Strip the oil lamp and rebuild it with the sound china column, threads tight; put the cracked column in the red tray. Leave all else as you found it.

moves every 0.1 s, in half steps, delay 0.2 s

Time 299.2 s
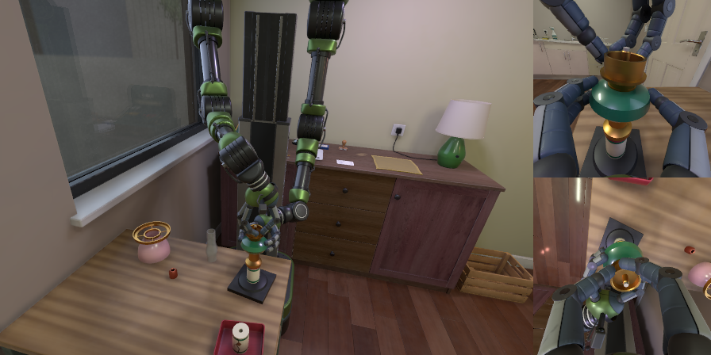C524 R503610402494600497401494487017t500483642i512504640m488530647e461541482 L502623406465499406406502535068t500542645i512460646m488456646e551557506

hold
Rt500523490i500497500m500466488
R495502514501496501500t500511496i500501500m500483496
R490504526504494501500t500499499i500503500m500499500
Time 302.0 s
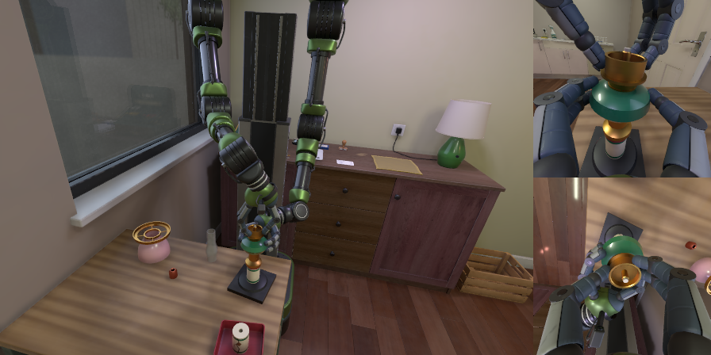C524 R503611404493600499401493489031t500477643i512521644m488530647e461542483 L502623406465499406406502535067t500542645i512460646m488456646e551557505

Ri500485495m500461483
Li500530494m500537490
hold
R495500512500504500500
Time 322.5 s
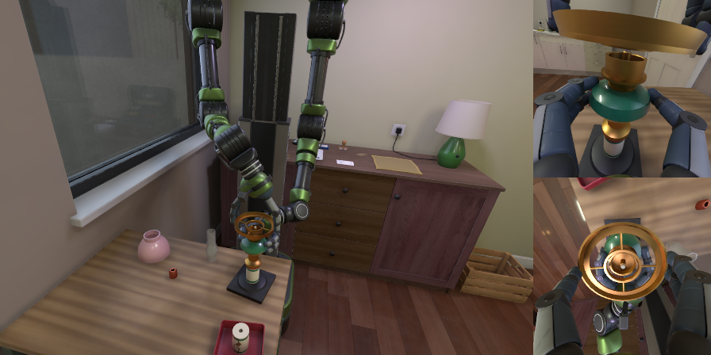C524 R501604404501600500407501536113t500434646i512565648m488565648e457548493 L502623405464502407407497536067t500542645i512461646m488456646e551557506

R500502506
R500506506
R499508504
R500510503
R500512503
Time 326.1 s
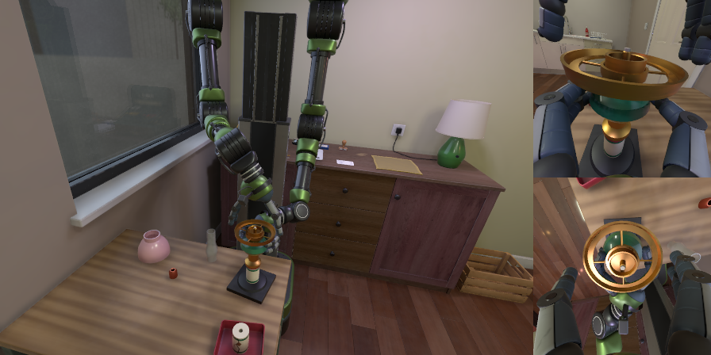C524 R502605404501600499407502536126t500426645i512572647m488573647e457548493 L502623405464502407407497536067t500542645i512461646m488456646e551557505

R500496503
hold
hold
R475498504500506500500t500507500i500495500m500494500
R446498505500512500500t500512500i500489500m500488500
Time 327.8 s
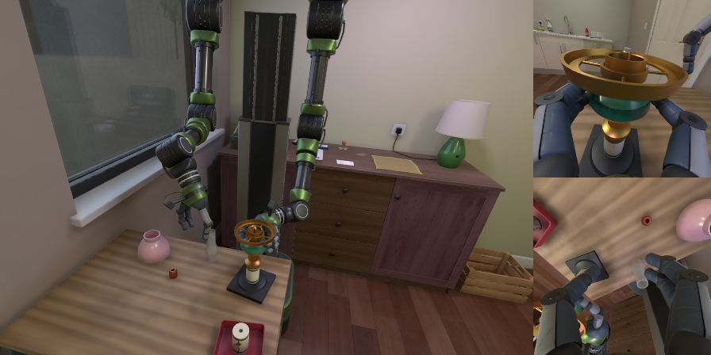C524 R457618407501600500423501564058t500462646i512538647m488537647e444553505 L502624405464502407407497536067t500542645i512461646m488456646e551557505

R441600506499514501500t500504500i500497500m500497500
R444594506499512501500t500508499i500494500m500494500
R449582505499510501500t500502500i500499500m500499500
R459566506499508501500t500506498i500495499m500495499
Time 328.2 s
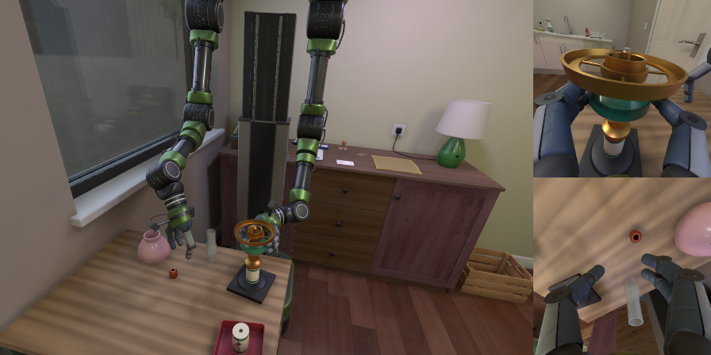C524 R444639408500600500430500571049t500467646i512534647m488533646e440552500 L502623405464502407407497536067t500542645i512461646m488456646e551557505

R475538504t500497500i500499500m500500501
R490516505m500500501
Rt500496501
hold
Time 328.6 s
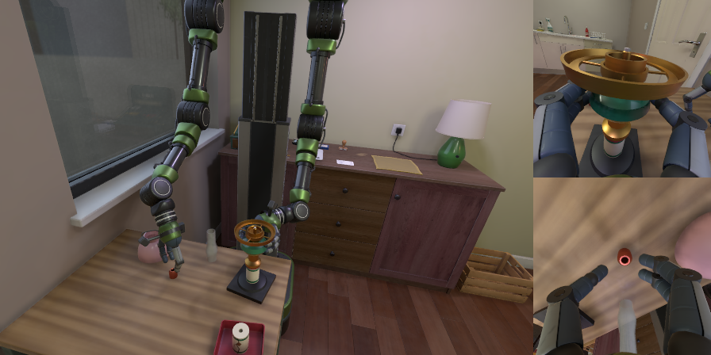C524 R438650408500600500433500574041t500472644i512531646m488530646e438550495 L502624405464502407407497536067t500542645i512461646m488456646e551557505

hold
R501512501t500504500i500496500m500495499
R501526501t500505500i500495500m500494499
R500534503t500505500i500495500
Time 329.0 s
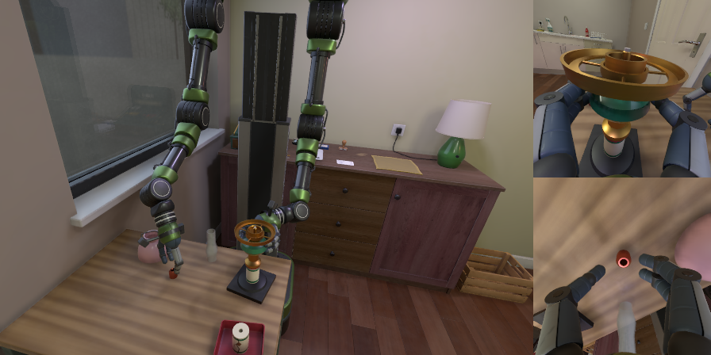C524 R437650408500600500433500574046t500468645i512531647m488531647e438550495 L502623405464502407407497536067t500542645i512461646m488456646e551557505

R500532503t500505500i500495500m500495500
R500522503501502499500t500505500i500495500m500496500
Rt500505500i500495500m500496500
R501498501500500500500t500505500i500495500m500495500
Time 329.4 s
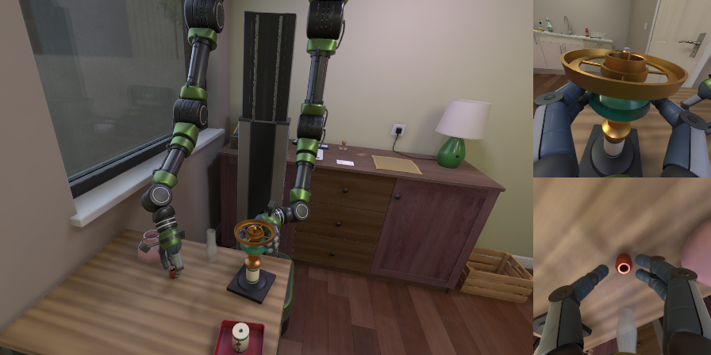C524 R437657408500600500433500574034t500474645i512525647m488525646e437546488 L502624405464502407407497536067t500542645i512461646m488456646e551557505

Rt500505500i500495500
Rt500505500i500495500m500496500
Rt500505500i500495500m500496500
R500498503t500505500i500495500m500496500
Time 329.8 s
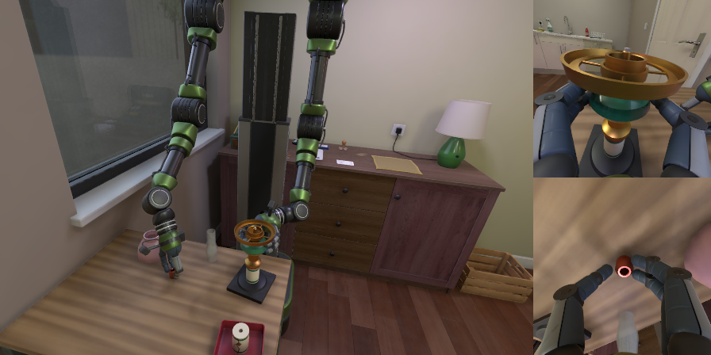C524 R437657408500600500433500575024t500479645i512520647m488520646e437546487 L502624405464502407407497536067t500542645i512461646m488456646e551557505

Rt500499500i500499500m500495500
Rt500503499i500498499m500499499
Rt500506497i500496498m500497498
Rt500510496i500494498m500496498
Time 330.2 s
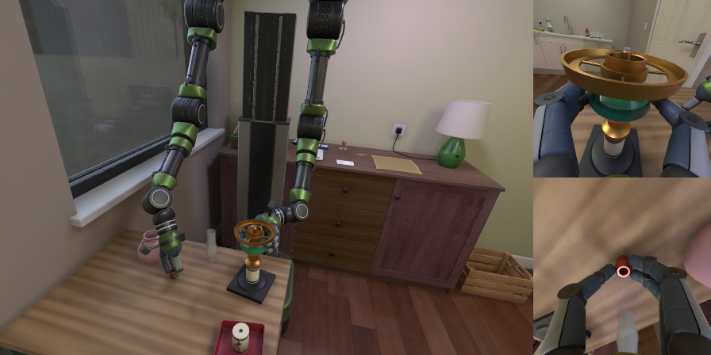C524 R437657408500600500433500574019t500481646i512517647m488517647e437546487 L502624405464502407407497536067t500542645i512461646m488456646e551557505

R500494503m500494498
R503470503i500493498
R509442502t500507498 L500498503503500500500
R523412502500496500500
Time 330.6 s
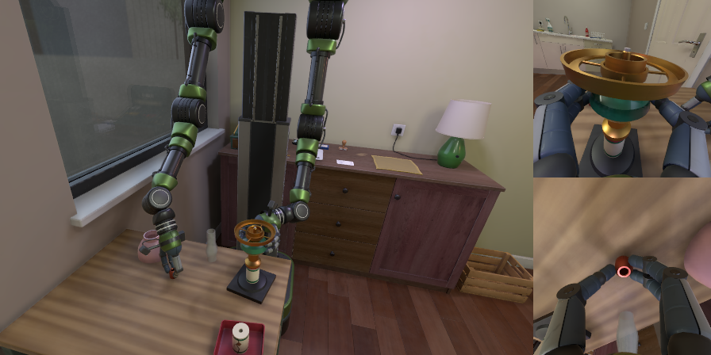C524 R437657408500600500433500575017t500483644i512517647m488518646e437547489 L502624405464502407407497536067t500542645i512461646m488456646e551557505

R541398502500490500500 L500496503
R559394500499486499500 L499498501501500499500
R572398498499484499500
R579402496499484499500 L499498501503500500500
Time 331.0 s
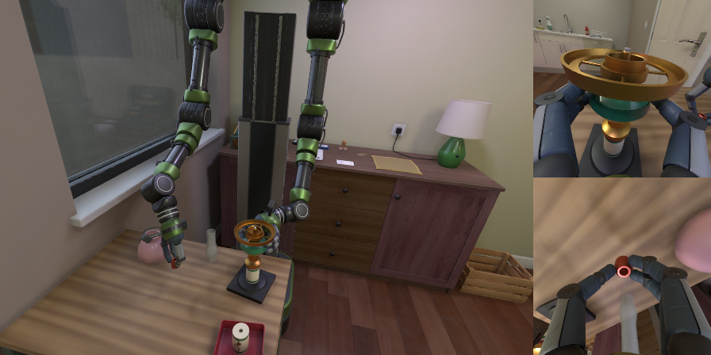C524 R442641408500600500431500572017t500483645i512517647m488517646e440552501 L502623405464503407407497536067t500542645i512461646m488456646e551557506

R579404496501484499500
R579402496501484499500
R579402496501482499500
R579402496499482499500
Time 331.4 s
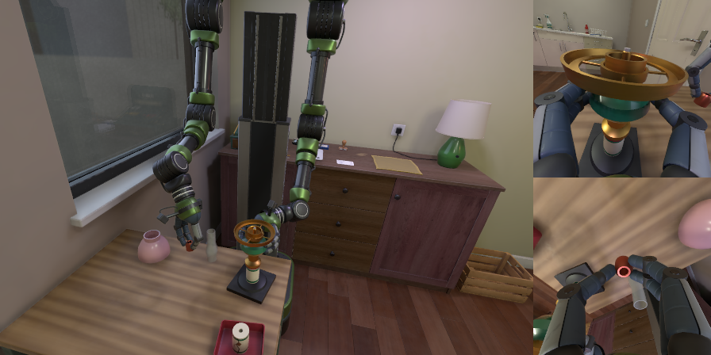C524 R456623407501600499424501565017t500483645i512517647m488517646e444553504 L501624405464504407407497536067t500542645i512461646m488456646e551557507

R579402496499482499500
R581404498500482497500
R585408496500482497500
R593424495500480497500
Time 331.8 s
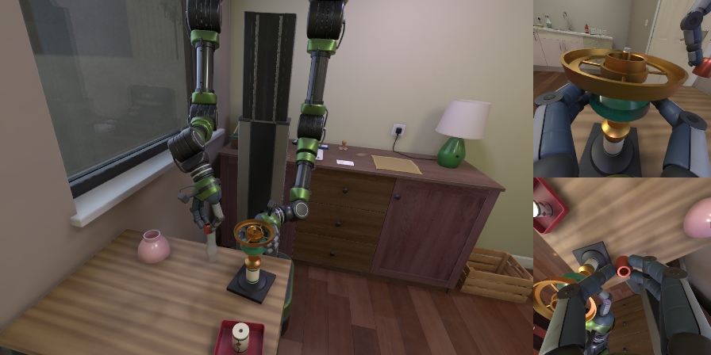C524 R471606406501600499417502556017t500483645i512517647m488517646e447553502 L501624405464504407407497536067t500542645i512461646m488456646e551557507

R605444495499478499500
R609480496500476497500
R605510495500478497500
R575540498500484497500
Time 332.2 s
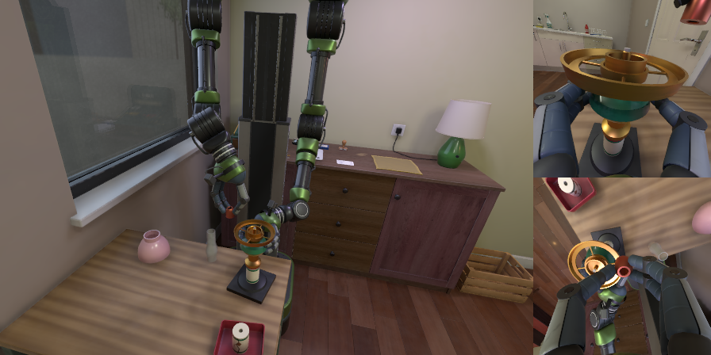C524 R486594405502600499411503546017t500483645i512517647m488517646e451551498 L501624405464504407407497536067t500542645i512461646m488456646e551557507

R543554501
R516542503500496500500
R503520503
hold
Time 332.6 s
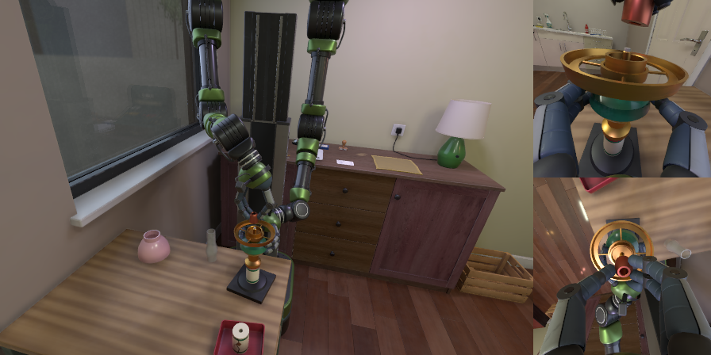C524 R501599404503600499407503536017t500483645i512517647m488517646e456548494 L501624405464504407407496536067t500542645i512461646m488456646e551557507

R499500501499500499500
hold
hold
hold
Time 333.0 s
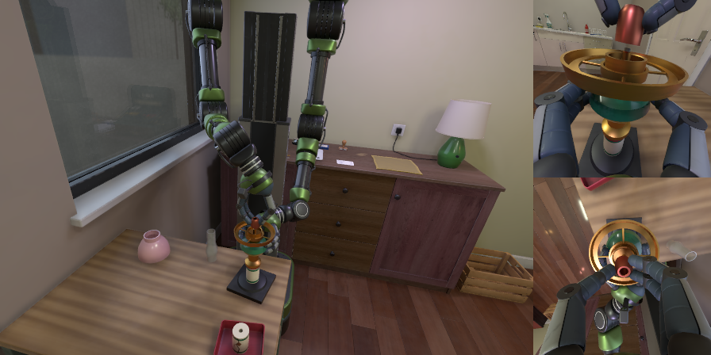C524 R502602404503600499407503535017t500483645i512517647m488517646e457548493 L501624405464504407407497536067t500542645i512461646m488456646e551557507

R497498503500500503500
R499500501497500506500
R501502501499500507500
R501506501499500504500
R499508501
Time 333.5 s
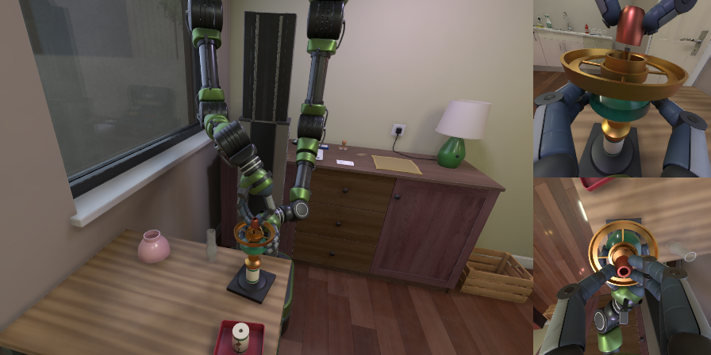C524 R502602404501600498407502535017t500483645i512517647m488517646e457548493 L501624405464504407407497536067t500542645i512461646m488456646e551557507

R499510501
R499512501
R500510503
R500510503
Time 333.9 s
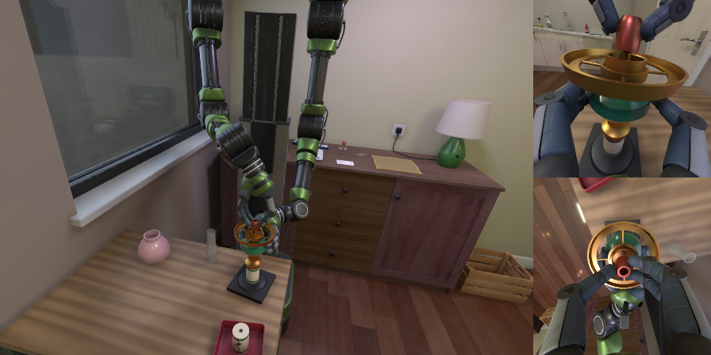C524 R502603404500600498406500535017t500483645i512517647m488517646e457548493 L501624405464504407407497536067t500542645i512461646m488456646e551557507

R500510503
R499510501
R499510501
R499508501
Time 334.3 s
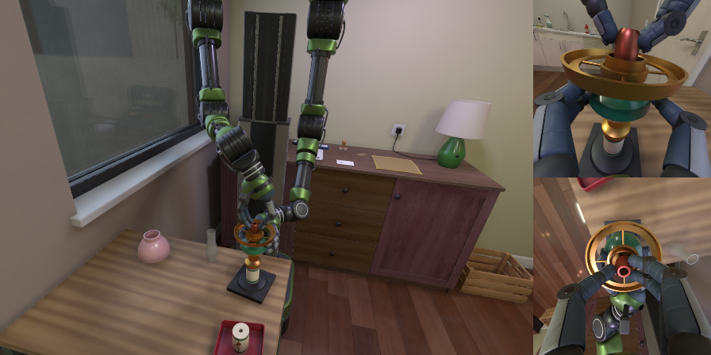C524 R502606404500600498406500535017t500483645i512517647m488517646e457548493 L501624405464504407407496536067t500542645i512461646m488456646e551557507

hold
R500498503
hold
hold
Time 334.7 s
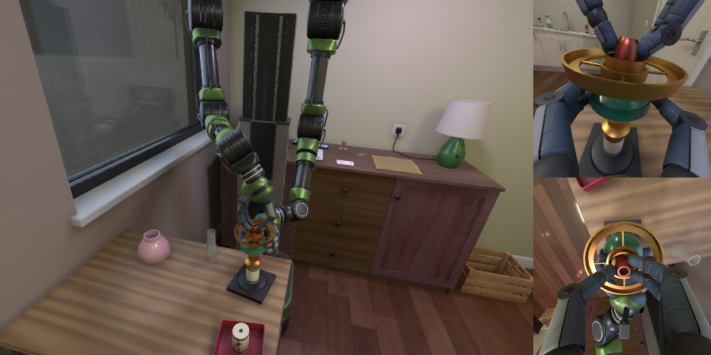C524 R502607404500600498407500535017t500483645i512517647m488517646e457548493 L501624405464504407407497536067t500542645i512461646m488456646e551557507

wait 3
Rt500506499m500495499
Rt500502499i500497499m500498499
Rt500499500i500501500m500501500
Rt500498500i500502500m500502500
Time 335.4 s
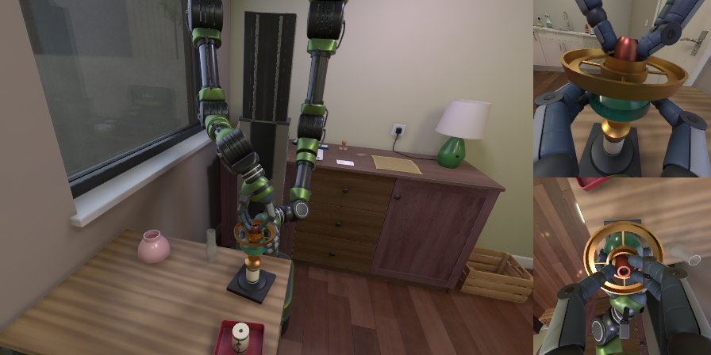C524 R502607404500600498406500535017t500483645i512517647m488517646e457548493 L501624405464504407407496536067t500542645i512461646m488456646e551557507

Rt500497500i500503500m500503500
Rt500496500i500504500m500504500
Rt500490500i500511500m500511500
Rt500484500i500516500m500516500
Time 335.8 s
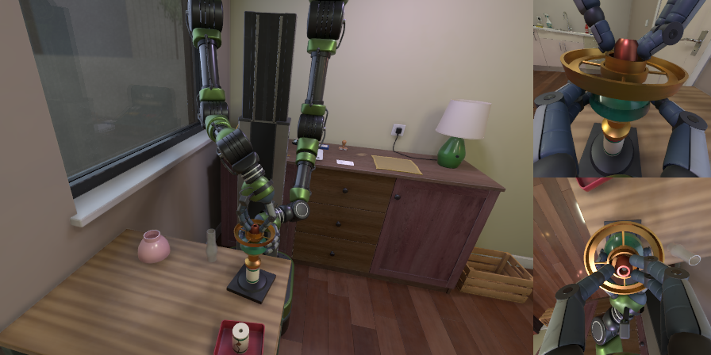C524 R502607404500600498406500535023t500480645i512520647m488520646e457548493 L501624405464504407407497536067t500542645i512461646m488456646e551557507

Ri500515500
Ri500511500m500508500
Ri500504500
hold
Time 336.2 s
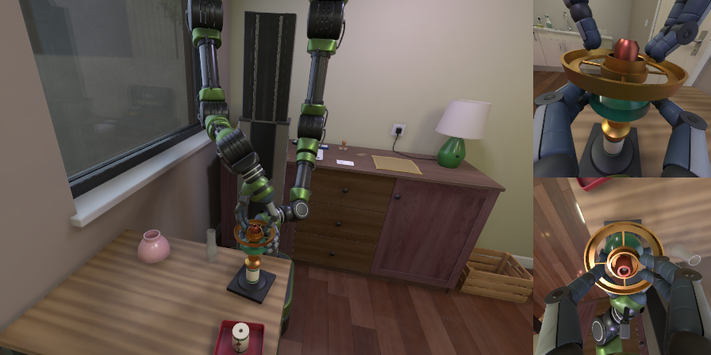C524 R502607404500600498406500535053t500465645i512535647m488535646e457548493 L501624405464504407407497536067t500542645i512461646m488456646e551557507

R497498503
R497480503
R497456503
R486432512500502500500
R470420524500506500500
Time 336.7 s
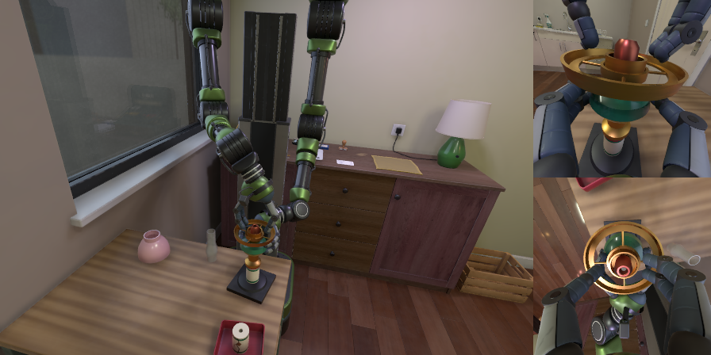C524 R502605404500600498406501535055t500464645i512536647m488535646e457548493 L501624405464504407407497536067t500542645i512461646m488456646e551557507

R444436541500510500500
R423464555500514500500
R412500564503514500500
R411522565503516500500
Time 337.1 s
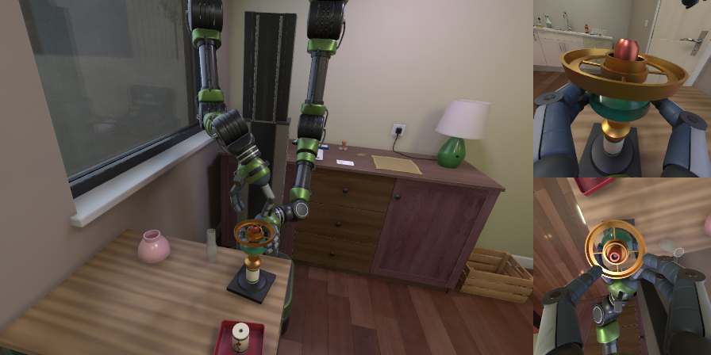C524 R497594407500600498408501538055t500464645i512536647m488535646e455550497 L501624405464504407407496536067t500542645i512461646m488456646e551557507

R419548559503514500500
R429568552501512501500
R441586544501510501500
R448594539500510500500
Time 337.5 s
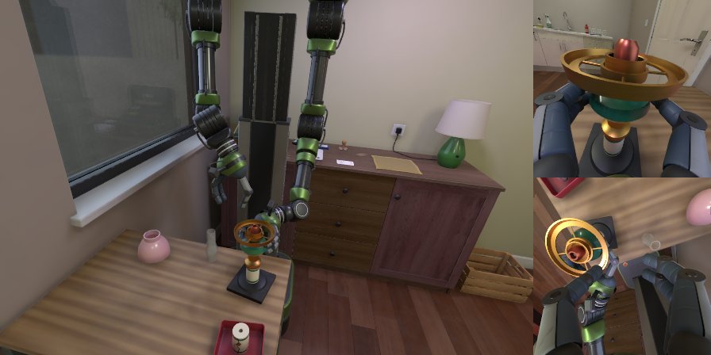C524 R481597418500600499412501547055t500464645i512536647m488535646e448555511 L501624405464504407407497536067t500542645i512461646m488456646e551557507

R451596536500510500500
R452592535500508500500
R459582530500506500500
R467566527500506500500
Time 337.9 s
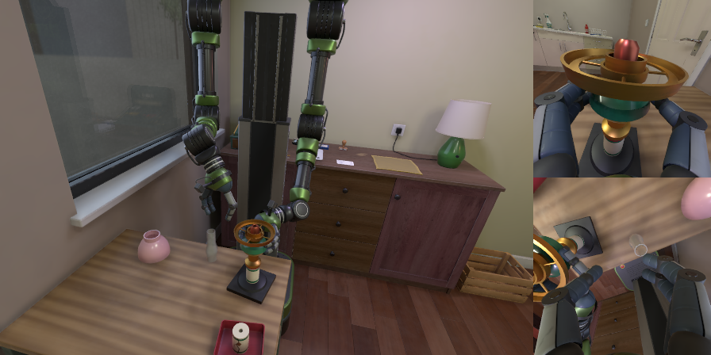C524 R470615426500600500415500553055t500464645i512536647m488535646e445557522 L501624405464504407407497536067t500542645i512461646m488456646e551557507

R478542518
hold
R497504503
hold
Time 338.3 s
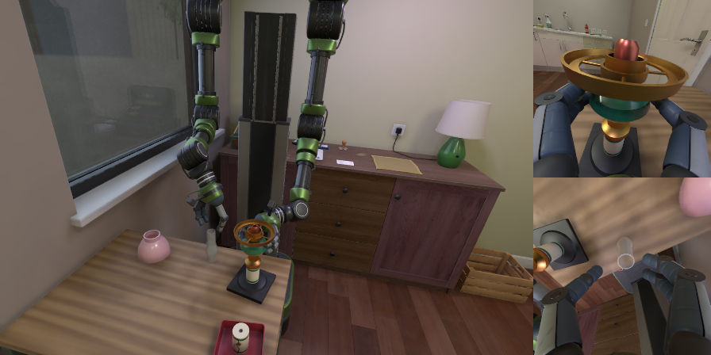C524 R465626430501600500417500556055t500464645i512536647m488535646e444557525 L501624405464504407407497536067t500542645i512461646m488456646e551557507

hold
R500520503t500502500i500497500m500498500
R500540503t500505500i500495500m500495500
R502556504i500495500
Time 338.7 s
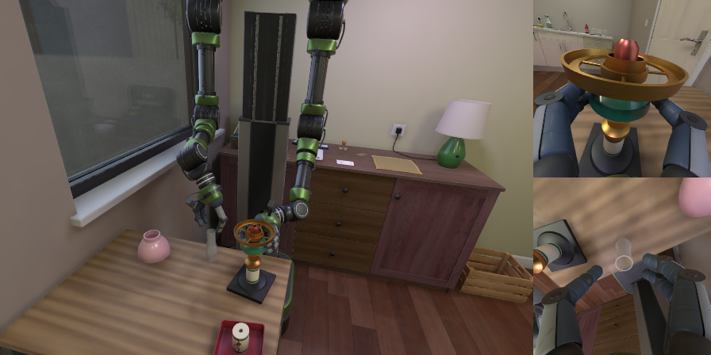C524 R464628430500600500417500556054t500464645i512536647m488535646e444557525 L501624405464504407407497536067t500542645i512461646m488456646e551557507

R500558503t500505500i500495500m500495500
R500556503t500505500i500495500m500495500
R500548503t500505500i500495500
R500532503t500505500i500495500m500496500
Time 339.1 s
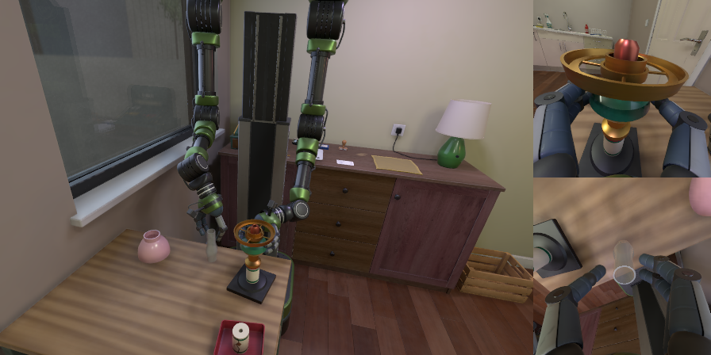C524 R464638430500600500417500556043t500470645i512530647m488530646e445557523 L501624405464504407407497536067t500542645i512461646m488456646e551557507

Rt500505500i500495500m500496500
Rt500504500i500495500m500496500
Rt500504500i500495500m500496500
Rt500504500i500495500m500496500
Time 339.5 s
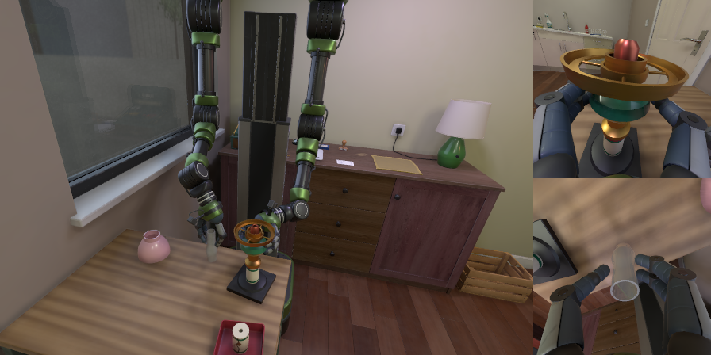C524 R464643430500600500417500556033t500475645i512525647m488526646e445557521 L501624405464504407407497536067t500542645i512461646m488456646e551557507

Rt500504500i500495500m500496500
Rt500504500i500495500m500496500
Rt500499500i500498500m500496500
Rt500501500m500499500
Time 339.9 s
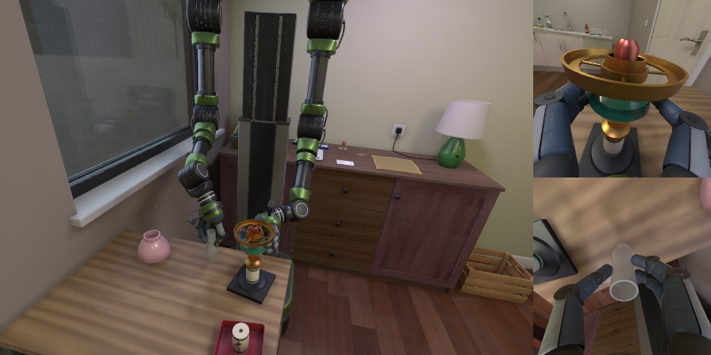C524 R464643430500600500417500556024t500479645i512520647m488521646e445557521 L501624405464504407407497536067t500542645i512461646m488456646e551557507

Rt500507498i500494498m500496499
Rt500514495i500490496m500492497
R500494503t500515495i500489496m500491497
R501472501t500514495i500488496m500490497
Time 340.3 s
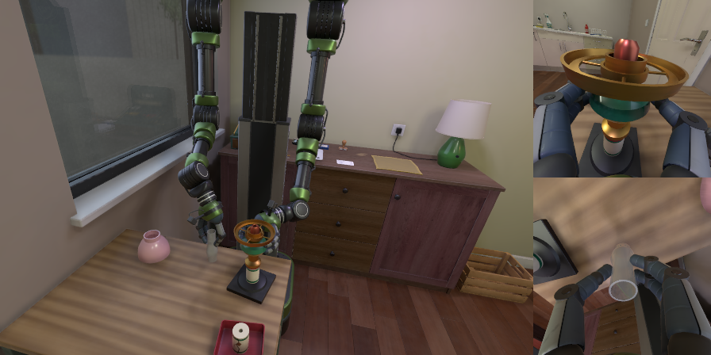C524 R464643430500600500417500556022t500480645i512519647m488520646e445557521 L501624405464504407407497536067t500542645i512461646m488456646e551557507

R503444500m500489497
R510412495500498500500
R515394492t500514494i500487495m500488496
R525384485500496500500t500515494
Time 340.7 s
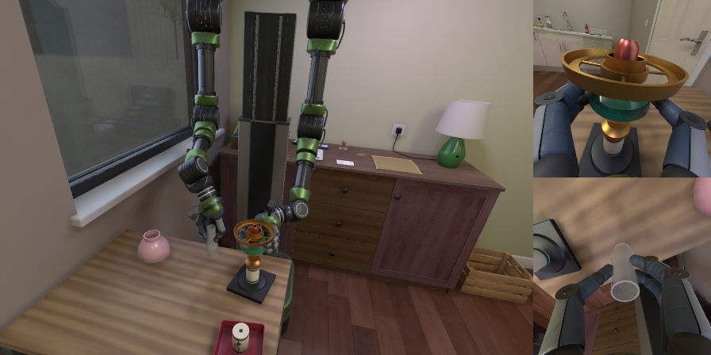C524 R465634430500600500417500556021t500481645i512518646m488520646e445557524 L501624405464504407407497536067t500542645i512461646m488456646e551557507

R529384480501494501500
R533384479501494501500
R534384477500494500500
R533384479500494500500
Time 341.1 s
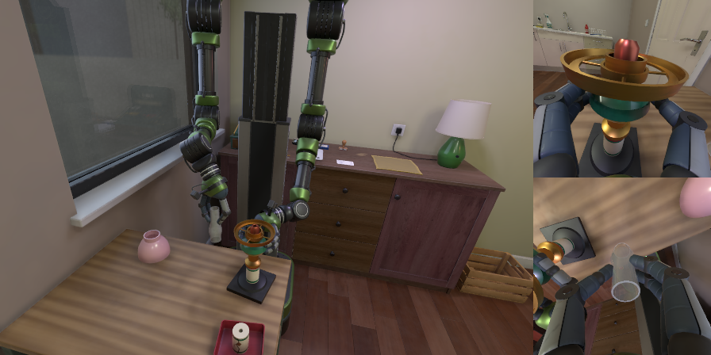C524 R470613426500600500415500553020t500482645i512518646m488520646e445557522 L501624405464504407407497536067t500542645i512461646m488456646e551557506

R534384477500494500500
R534384477500494500500
R540388474500494500500
R551400465501490499500
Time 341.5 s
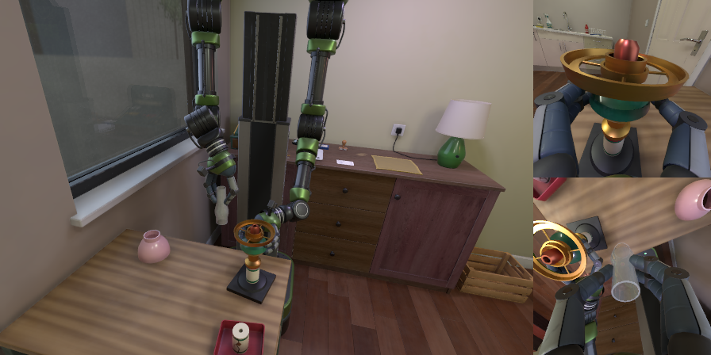C524 R476592422500600500413500550020t500482645i512518646m488520646e447556514 L501624405464504407407497536067t500542645i512461646m488456646e551557507

R566418454503488500500
R581446444501486501500
R590474439500484500500
R586506443500484500500
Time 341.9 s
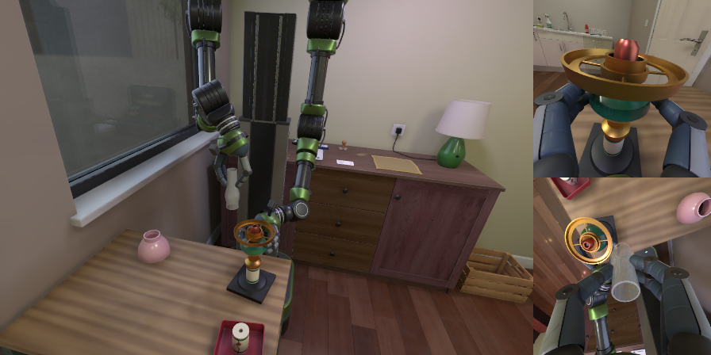C524 R485578415500600501411499545020t500482645i512518646m488520646e450553504 L501624405464504407407497536067t500542645i512461646m488456646e551557507

R573530453500486500500
R545548471
R519554488
R503550500
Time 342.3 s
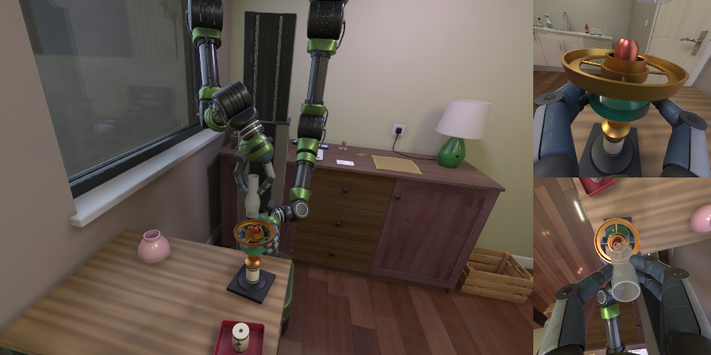C524 R501581404498600501407498536020t500482645i512518646m488520646e458546490 L501624405464504407407496536067t500542645i512461646m488456646e551557507

R497538503
R497522503
R497508503499500499500
hold
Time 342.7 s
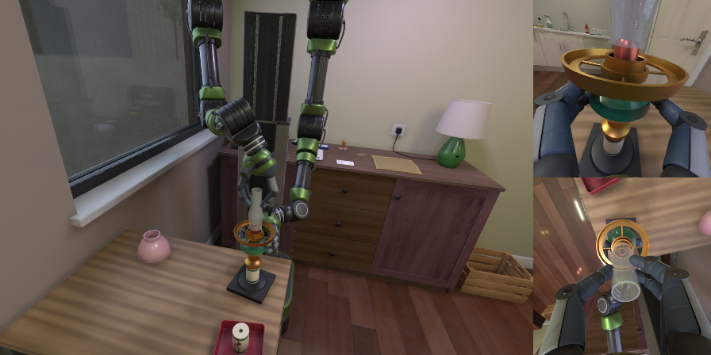C524 R502589404499600501407499536020t500482645i512518646m488520646e458547491 L501624405464504407407497536067t500542645i512461646m488456646e551557507

hold
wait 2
R499498504
R497502506
R497506506
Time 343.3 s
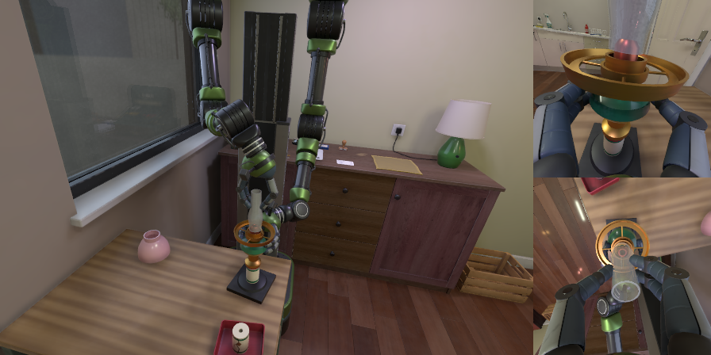C524 R502589404499600501407499536020t500482645i512518646m488520646e458547491 L501624405464504407407497536067t500542645i512461646m488456646e551557507

R497508503
R499510501
R500510503t500514495i500487496m500487495
R500510503
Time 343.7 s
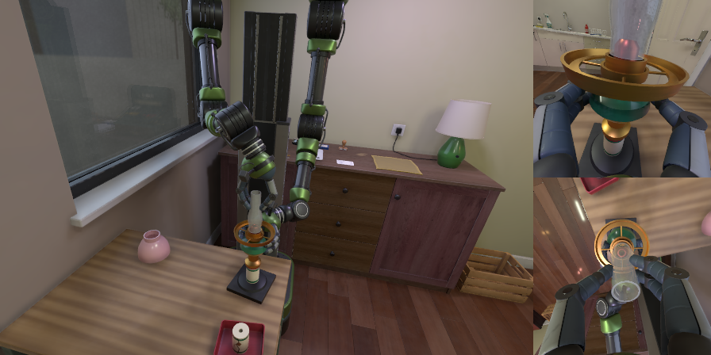C524 R501591404499600501407499536020t500482645i512518646m488520646e458547491 L501624405464504407407497536067t500542645i512461646m488456646e551557507

R499510504
R499512504
R499512501
R499512501
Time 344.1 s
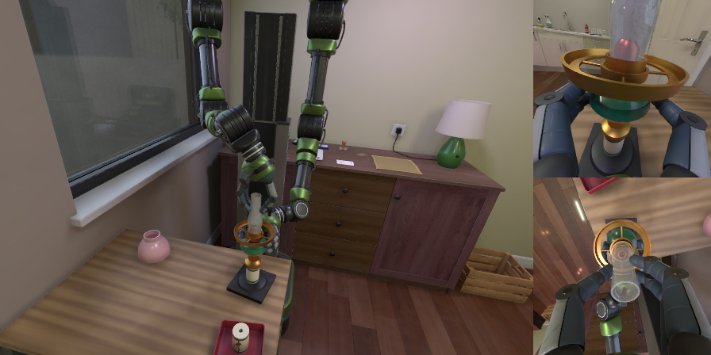C524 R501593404499600501407499536020t500481645i512518646m488520646e458547492 L501624405464504407407497536067t500542645i512461646m488456646e551557507

R499510501
hold
R499498501500500500500
R499498504
hold
